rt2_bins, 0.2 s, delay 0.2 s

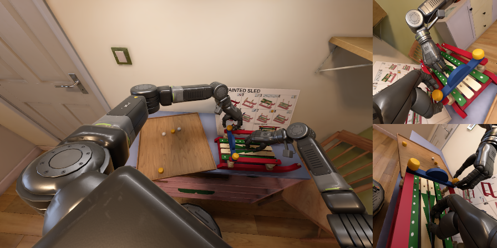R 527 -48 79, 1 1 -100, -1 100 1, 16, tips 15 32 124, 24 62 125, 6 63 125, -10 40 66, -22 39 59. L 537 97 149, -1 1 -100, -33 94 1, 33, tips 15 -23 124, 24 -70 125, 6 -70 126, -10 -40 60, -22 -40 54. Base. Head 34 49. Camera 55 47 658, 54 37 -75, 57 -82 0

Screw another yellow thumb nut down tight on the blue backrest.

0 128 128 128 128 128 128 184 128 128 128 128 128 128 128 128 128 128 128 128 128 128 128 128 128 128 128 128 186 168 128 128 128 128 128 128 128 128 128 128 128 129 128 128 129 128 128 128 128 128
